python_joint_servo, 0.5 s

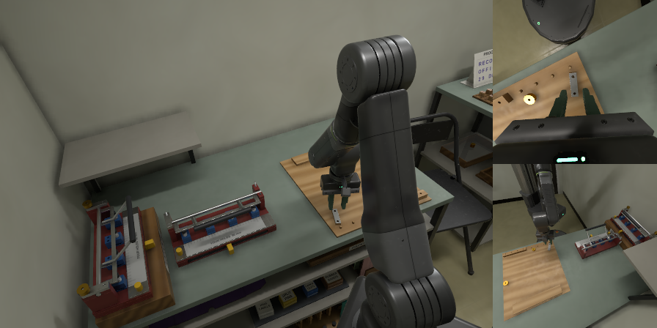R joints 44 38 105 1 37 13, 303 -326 72, 0 1 -100, 84 54 1, 30. Torso joints 485. Base. Camera 107 386 851, 47 -62 -63, -84 -54 -10
arm.servo_j([0.772, 0.664, 1.836, 0.009, 0.642, 0.221])
arm.gripper.move(0.030)
torso.move(0.485)
base.move(0.000, 0.000, 0.000)

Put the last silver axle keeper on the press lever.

arm.servo_j([0.775, 0.725, 1.846, 0.000, 0.569, 0.223])
